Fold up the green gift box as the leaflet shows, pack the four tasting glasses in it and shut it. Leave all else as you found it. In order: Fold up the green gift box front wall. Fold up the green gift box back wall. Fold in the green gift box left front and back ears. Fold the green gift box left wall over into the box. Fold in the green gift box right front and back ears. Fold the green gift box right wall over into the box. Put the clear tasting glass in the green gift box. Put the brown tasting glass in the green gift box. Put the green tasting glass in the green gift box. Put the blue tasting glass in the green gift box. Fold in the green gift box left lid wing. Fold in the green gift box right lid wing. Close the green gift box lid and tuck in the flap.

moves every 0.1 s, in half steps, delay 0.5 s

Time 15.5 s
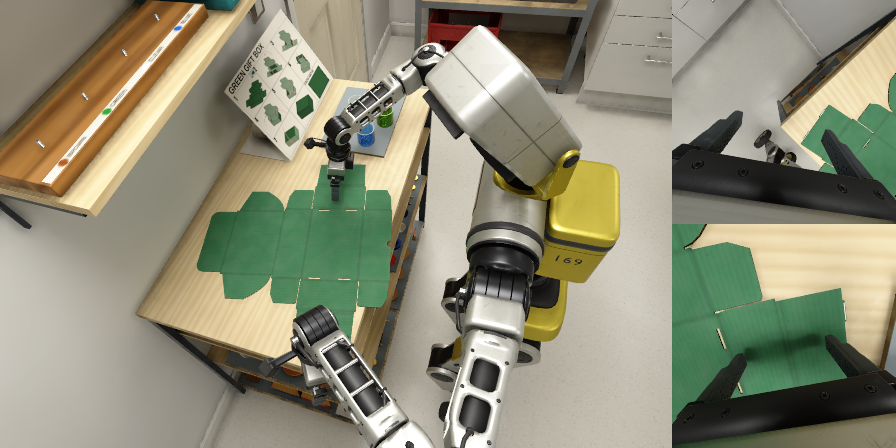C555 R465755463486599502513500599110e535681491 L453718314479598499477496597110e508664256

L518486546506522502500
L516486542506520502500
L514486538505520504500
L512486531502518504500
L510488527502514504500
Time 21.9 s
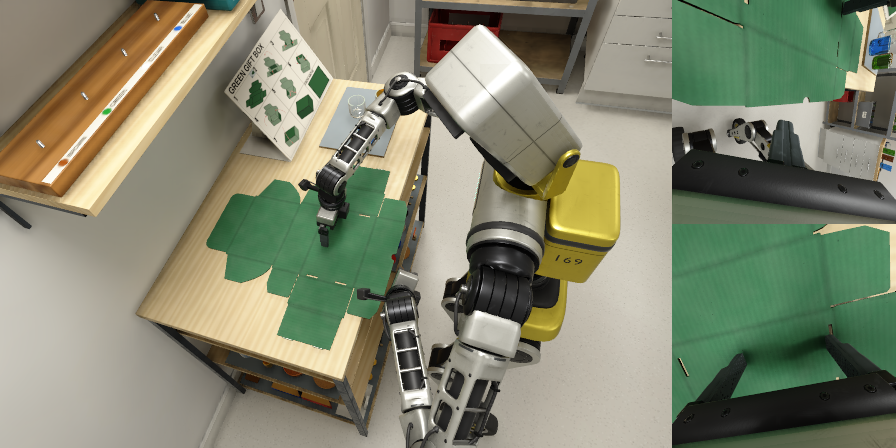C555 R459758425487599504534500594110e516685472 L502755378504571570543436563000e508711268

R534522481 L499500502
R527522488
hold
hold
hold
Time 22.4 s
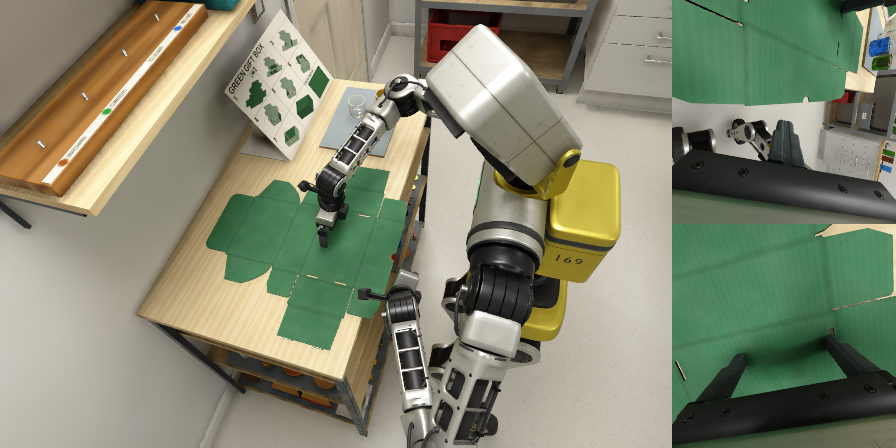C555 R459758424486599505534500594110e516686472 L503755378503571570542436564000e509711268

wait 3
L499498502
hold
L500500500
hold
L500506500
L494530501
L490552500
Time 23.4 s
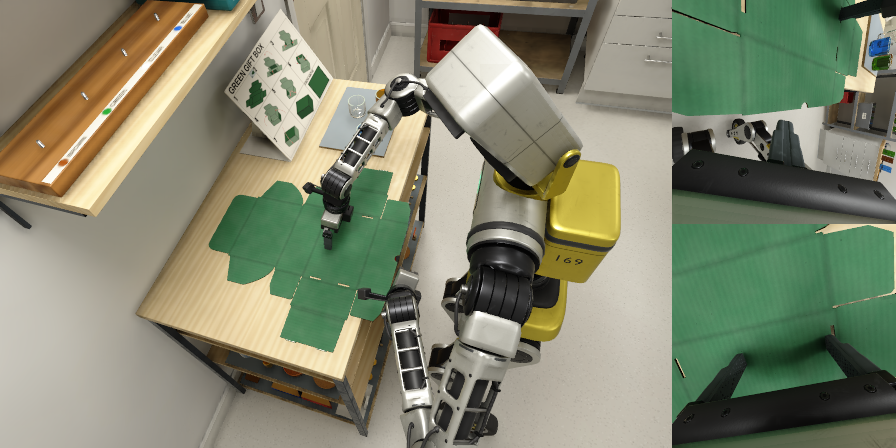C555 R462758423485599505533500594110e516687472 L503755379503571570542436564000e508711269

L488536503
L486508505
L488488503
L494476501497500500500
L492466501496500502500
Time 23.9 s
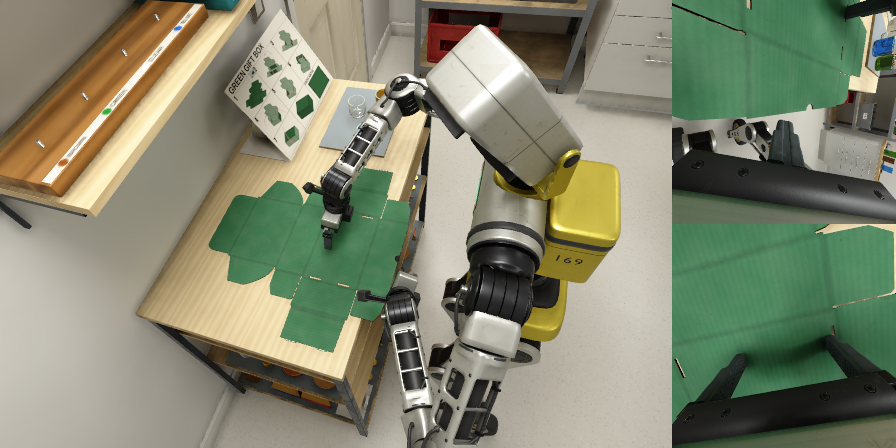C555 R462758423485599505533500594110e516687472 L502759379503571570542436564000e509712269

L486458505496498502500
L477450508494498501500
L466444512496498499500
L454448518494498498500
L443456522491496496500
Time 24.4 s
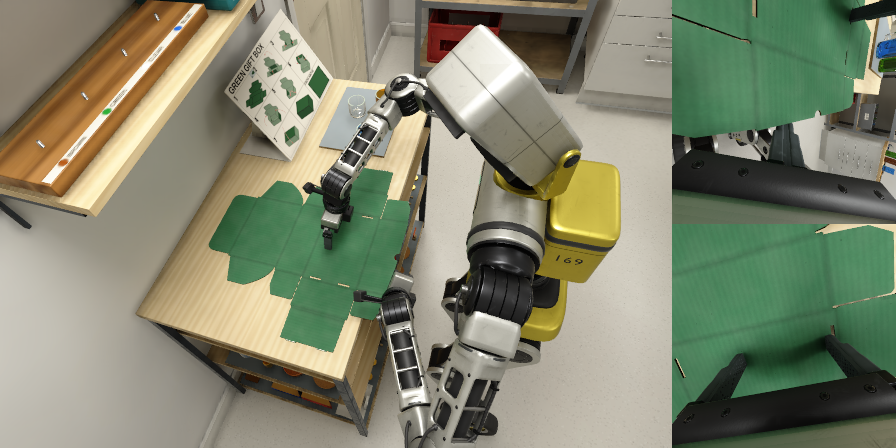C555 R462758423485599505533500594110e516687472 L500759379504572569542436564000e508713270

L431468518486496495500
L426482515486498495500
L427492518487498498500
L432498521487496498500
L433510522486496499500
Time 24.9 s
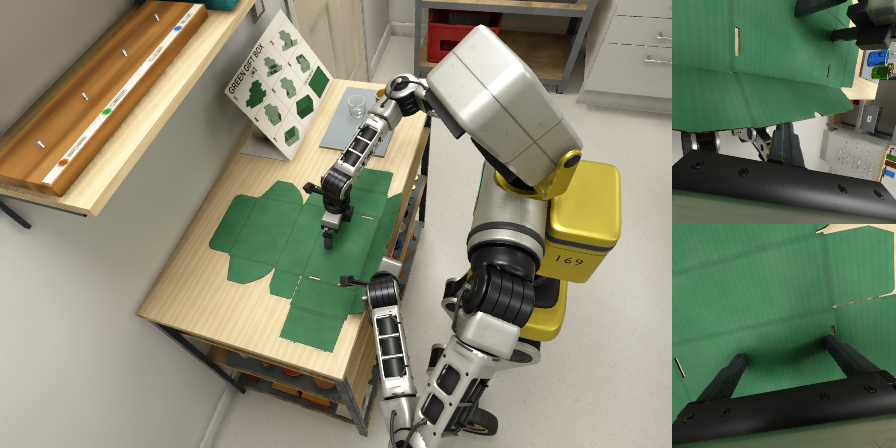C555 R462758423485599505534500594110e516687472 L493745381504576564541440569000e501712274

L436522522487498500500
L444532518487498500500
L456538515490498500500
L470538510493498502500
L481540506
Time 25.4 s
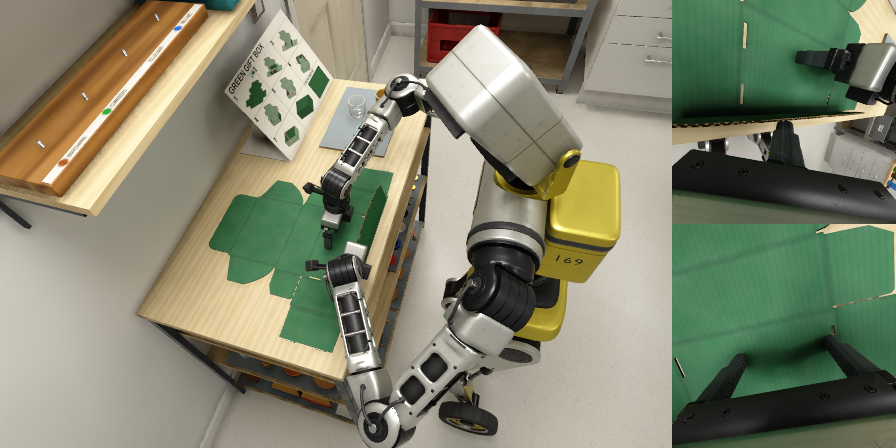C555 R462758423485599505534500594110e516687472 L475742386507584554536447577000e488713287

L485542504
L490542503
L493540500496498499500
hold
L496534499
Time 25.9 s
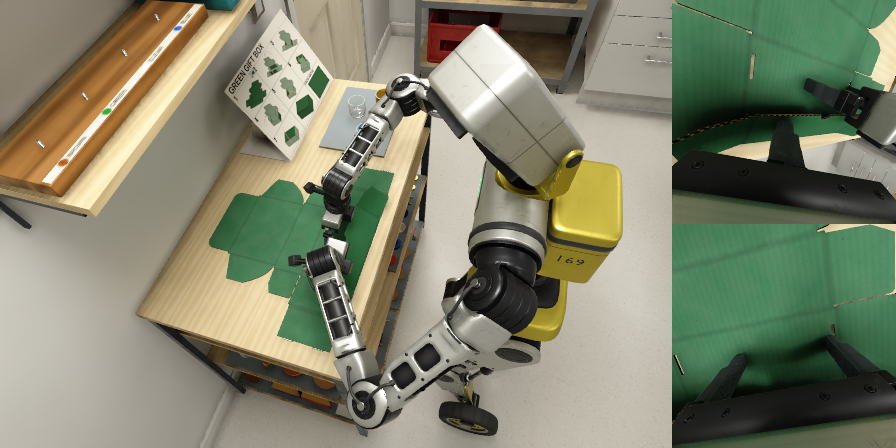C555 R462758422485599505534500594110e516687472 L466748390507588547536454581000e483714297

hold
hold
hold
hold
hold
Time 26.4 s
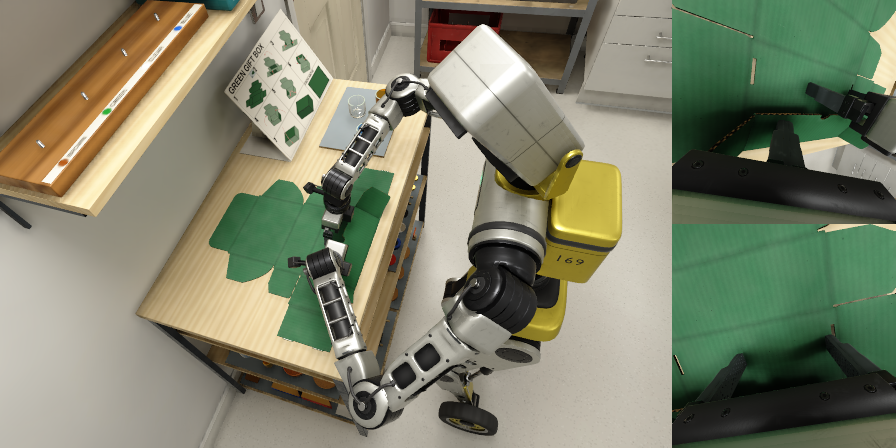C555 R462758422485599505534500594110e516687472 L465750390506588548536453581000e484715297

hold
hold
hold
hold
hold
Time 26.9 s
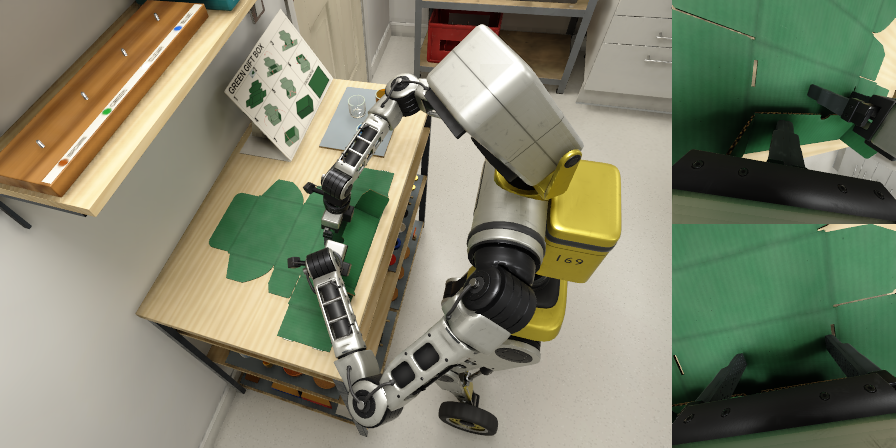C555 R462758422485599505534500594110e516687472 L464751390506588547536454581000e484716298

hold
hold
hold
hold
hold
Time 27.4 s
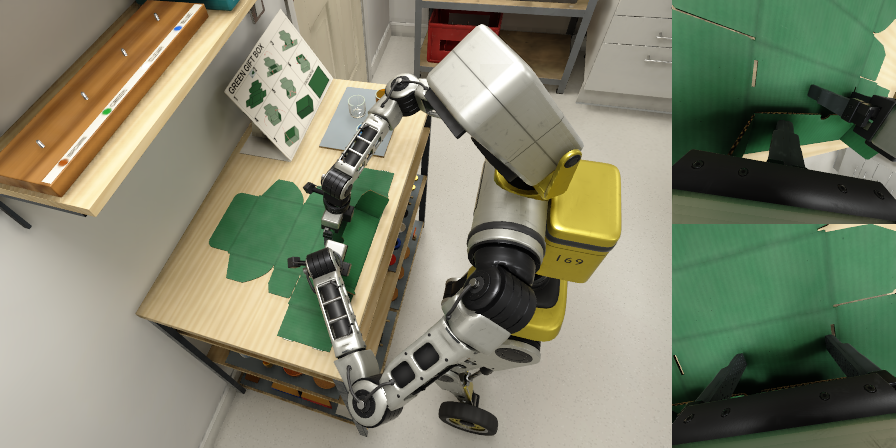C555 R462758422485599505534500594110e516687472 L464751390505588547536455582000e484716298

hold
hold
hold
hold
hold
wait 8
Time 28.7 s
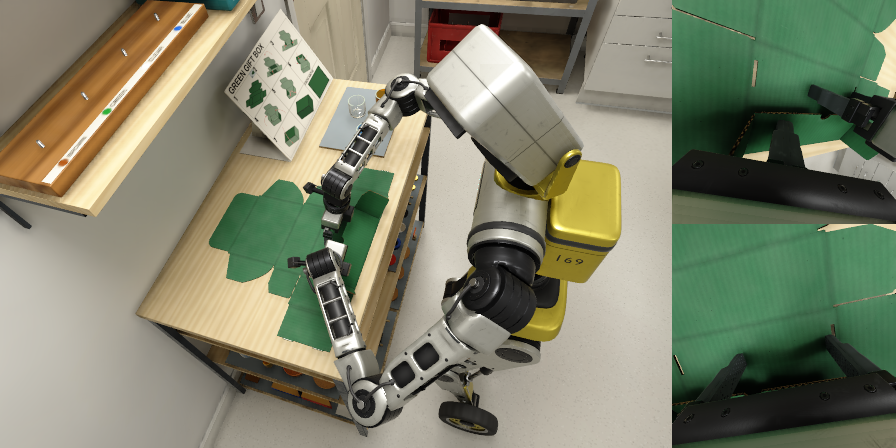C555 R462758422485599505534500594110e516687472 L464751390506588547536455582000e484716298

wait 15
L501518498
L500510497
L500500497
L508482496501500498500
L520466490507500500500
L536460485512500501500
L550464480513500500500
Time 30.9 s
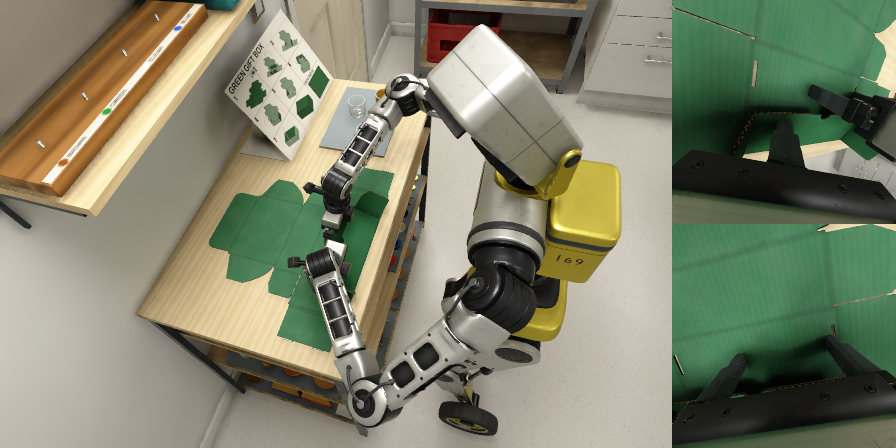C555 R462758422485599505534500594110e516687472 L464751390506588546536455582000e484716298

L557478480513502500500
L551484478512502501510
L520452467503500502500
L480420457492500504525
L431434456478498503500
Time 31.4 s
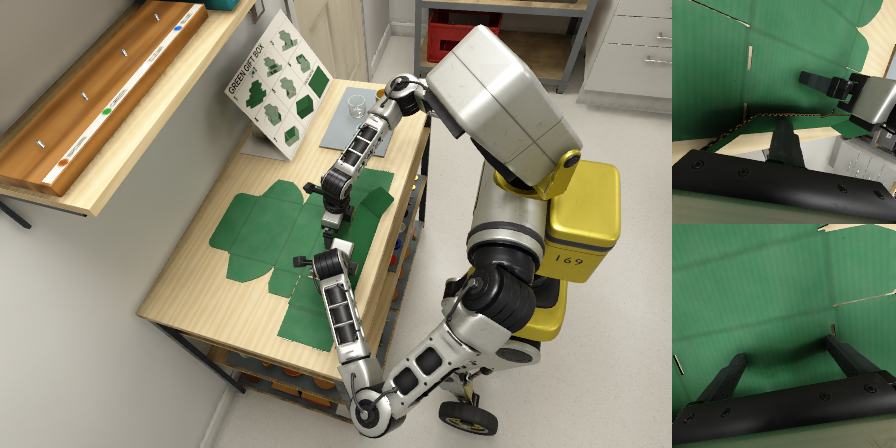C555 R462758422486599505534500594110e516687472 L470743388506585552536450579000e485714293

L390466463465496504506
L376504482463496502500
L376532499466496502500
L377550508468496503500
L380558513469498502503
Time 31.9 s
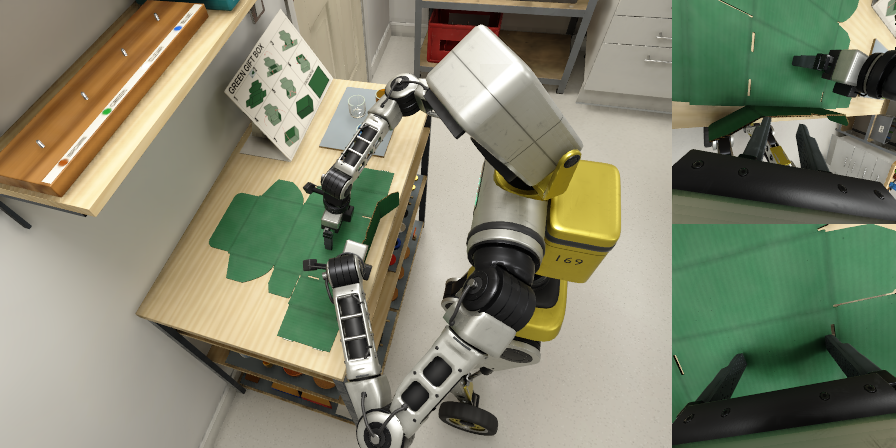C555 R462758422485599505534500594110e516687472 L476732380504584555537448577036e488708283

L395572514472498501500
L413584512479498502500
L448584506488500503500e494508548
L482574501e504516518
L497546500499500502500e505512504
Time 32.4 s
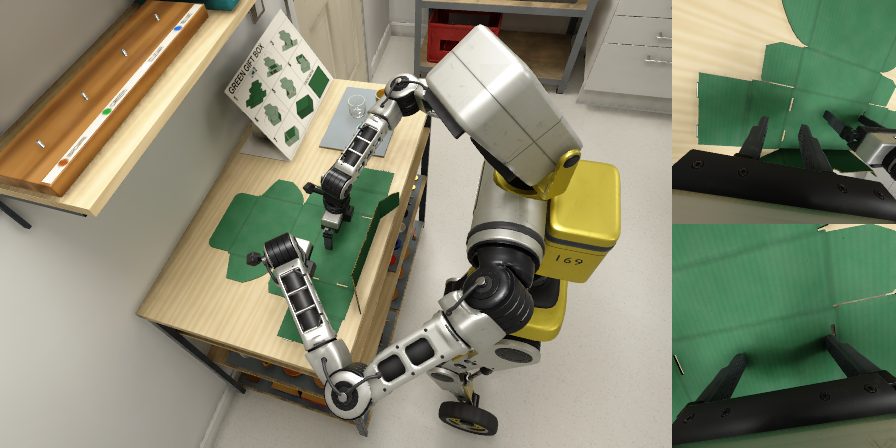C555 R462758422486599505534500594110e516687472 L445733376500596526535475590042e474702299

hold
L497502500
hold
hold
hold
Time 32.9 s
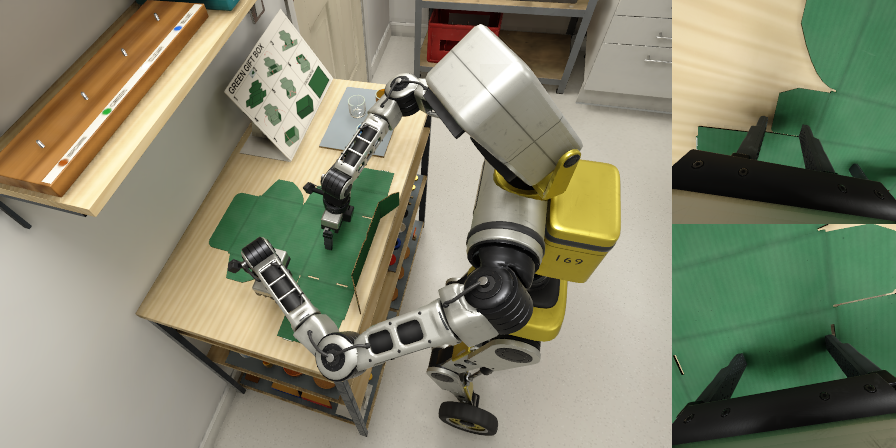C555 R462758422486599505534500594110e516687472 L427755378500599510534490593045e471703315

hold
L497504500
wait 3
L497512508498502496500
L493520512495504494500
L496514515
L502506514
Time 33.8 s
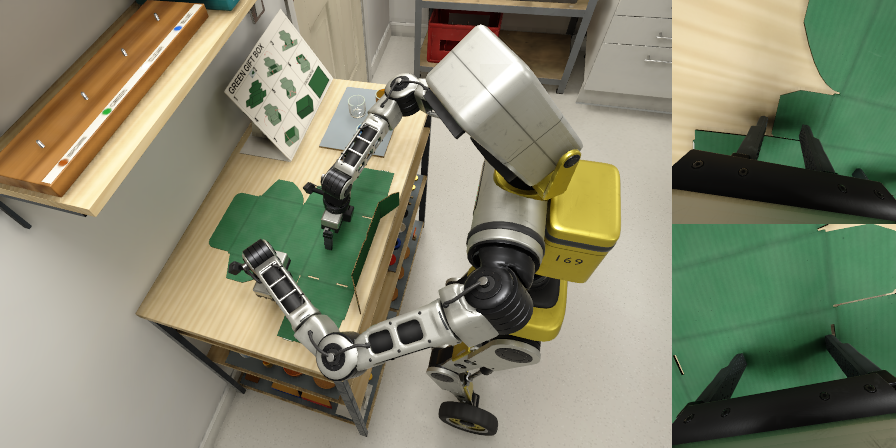C555 R462758422486599505534500594110e516687472 L426756378500599510534490593045e471703315

L504504515
L505504516
hold
R508522496 L505500514
L505492514505502496500
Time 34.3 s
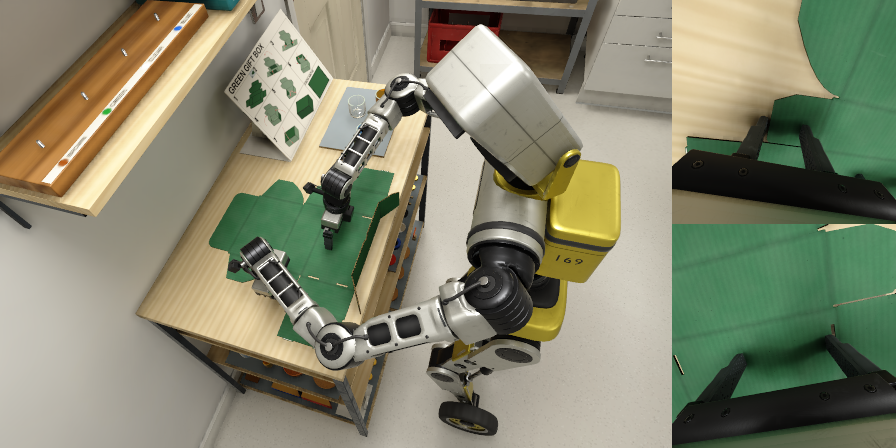C555 R462758422486599505534500594110e516687472 L426759380503600508536492593045e470703320

L505480514511502496500
L507466518520500493500
L508454523531500488500
L510450530539502484500
L513452532542502484500
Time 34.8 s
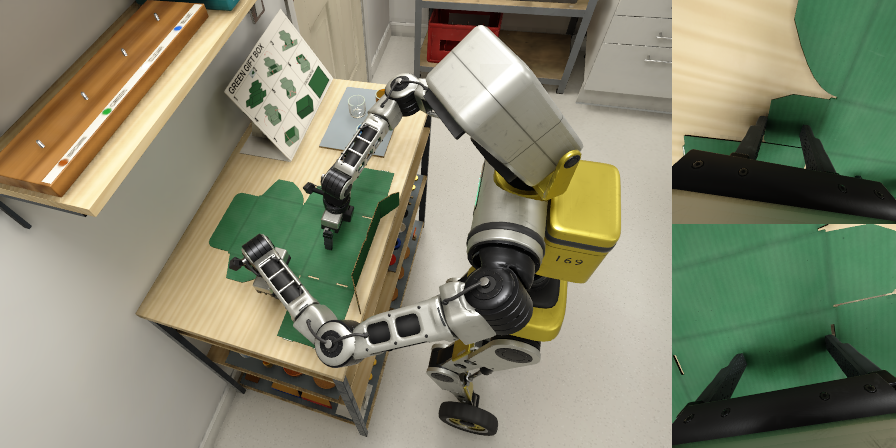C555 R462758422486599505534500594110e516687472 L426759381502600506535493593047e470703322

L508460519538500486500
L500474500531502488500
L487514470528502493500
L479550454525500496500
L484560465520498497500
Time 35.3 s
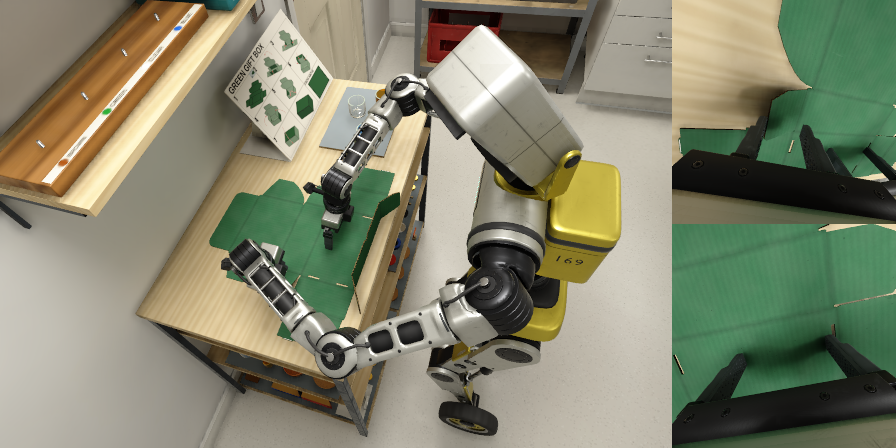C555 R462758423486599505534500594110e516687472 L427747383511595529534469589047e470702317

L491548488512500497500
L496528505506500495500
L497508518508500493500
L498496533514500491500
L498492546520500487479
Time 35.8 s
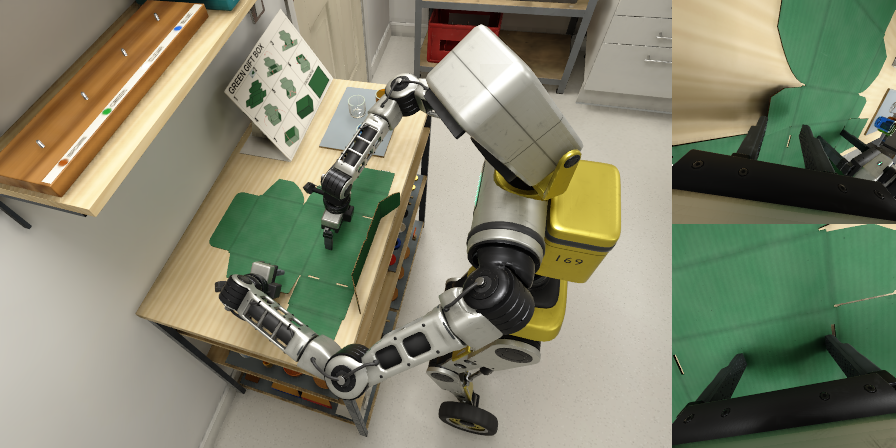C555 R462758423486599505534500594110e516687472 L425749378518583553531444577045e474707309

L498492543520500490500
L498498533516500492460
L498504516508500496476
L496508505
hold
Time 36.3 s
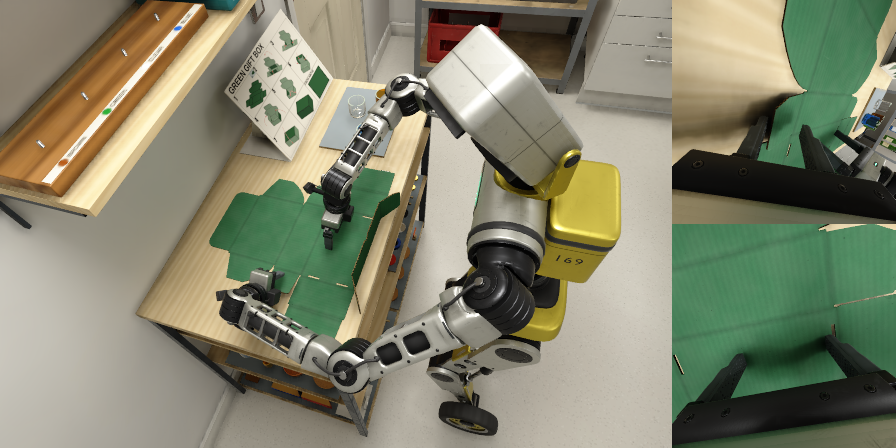C555 R462758423486599505534500594110e516687472 L425753383523575562527434570045e475710313

hold
L499504504504500511504
L502500507510502523500
L505496506515500536500
L509490504518500546500e540534430
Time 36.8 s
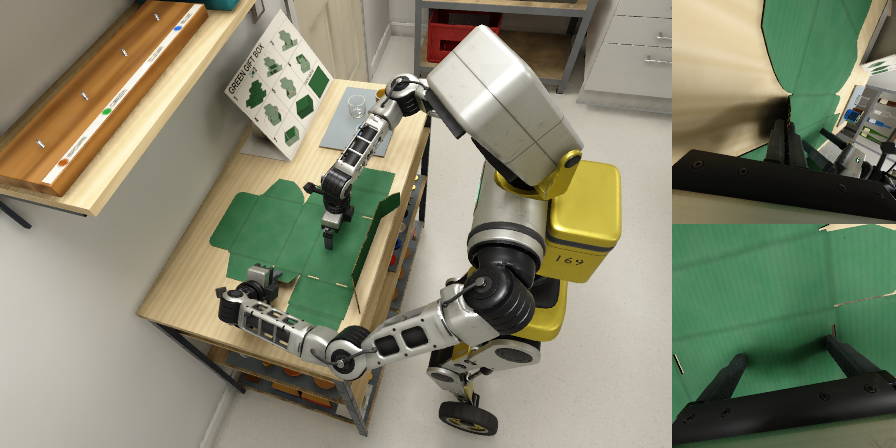C555 R462758423486599505534500594110e516687472 L424753388527567569524426563002e474710319

L514488501519504552500e543530430
L520488500518508553504
L525488496513514550500
L531490496507518548504
L535492494502522547504
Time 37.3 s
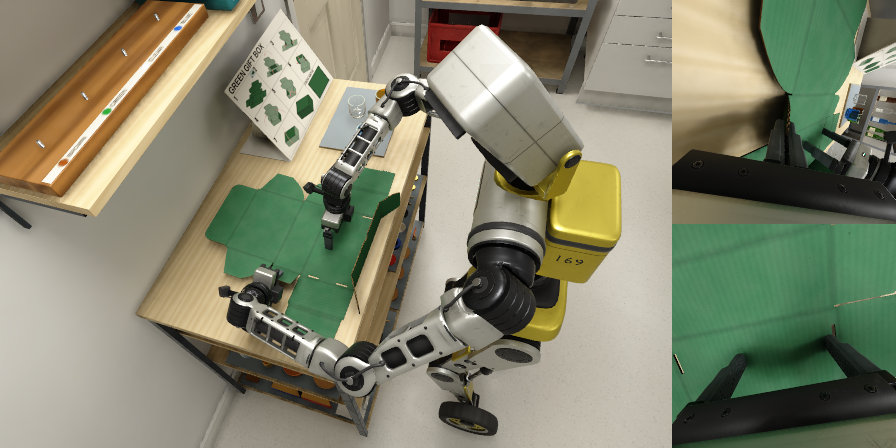C555 R462758423486599505534500594110e516687472 L425751387518566573535426558003e478714312

L537496490500522547504
L536500492498518546504
L536504492498516543504
L533510492496514542500
L530512493494512541504
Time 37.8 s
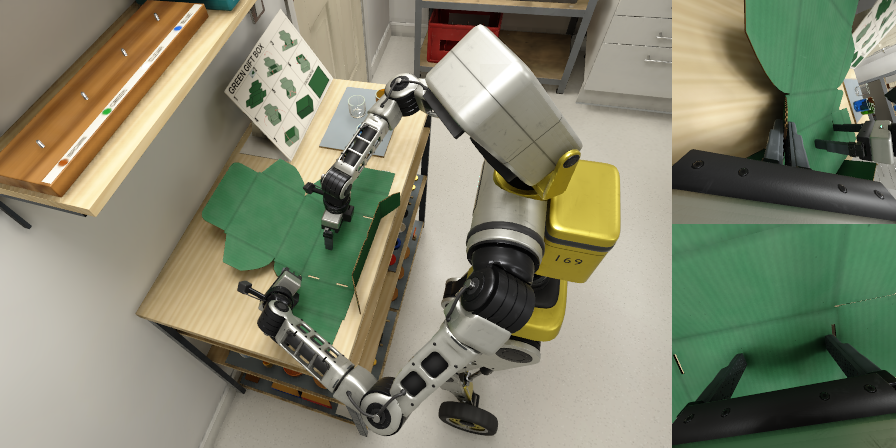C555 R462758422486599505534500594110e516687472 L430747386490557581572448545005e489720296

L528516493492508537500
L525516494493506532504
L518514496494506518500
hold
L506508502494504501500
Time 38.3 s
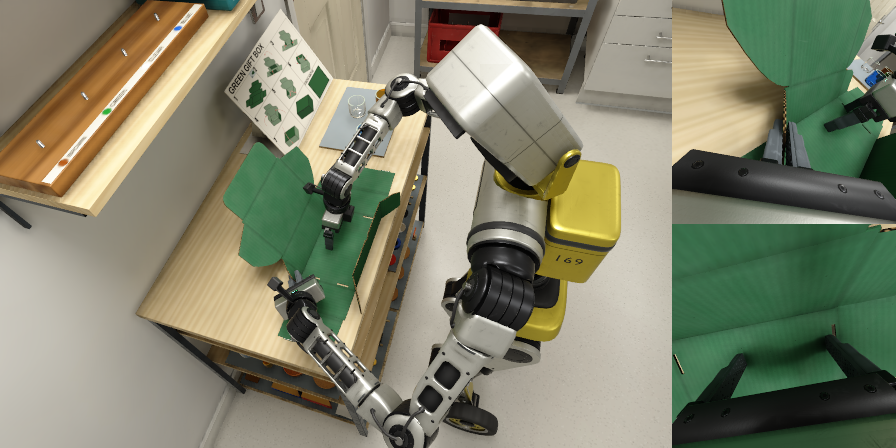C555 R463758422486599505533500594110e516687472 L437746383475550583591484537007e499722286

hold
hold
R503510500e498496499
R503492502498500499493
R510454517493492502500
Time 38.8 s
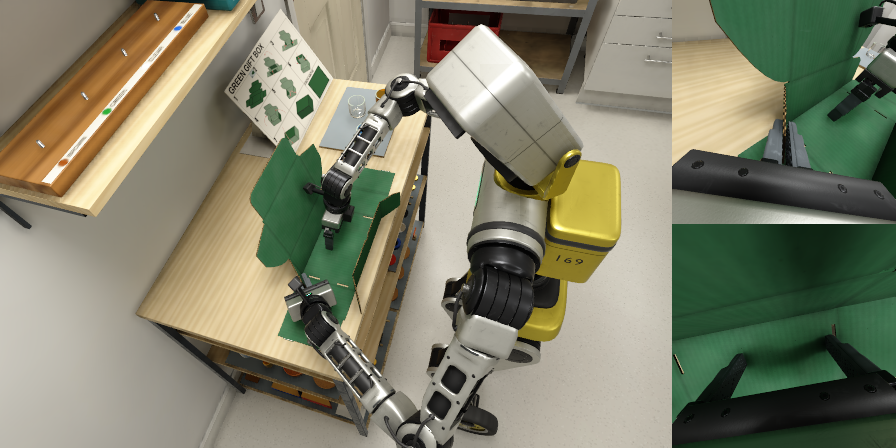C555 R463758422486599505533500594110e516687472 L440748381467546582593502536007e504722281

R517418538484480508484 L504508501
R530430567475464514500
R541460586467452518486
R544474591464450521500
R541478586467450520492
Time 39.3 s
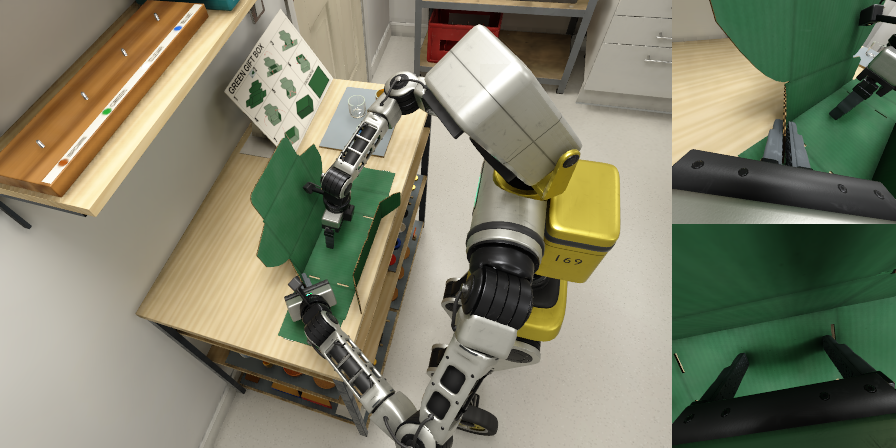C555 R463756423487599504532501595103e516685473 L440748382468546582593502536006e504722281

R528482576474448525500
R514488565480446533496
R504492555485444536500
R496494549488444539496
R489498544490446543500e508516499
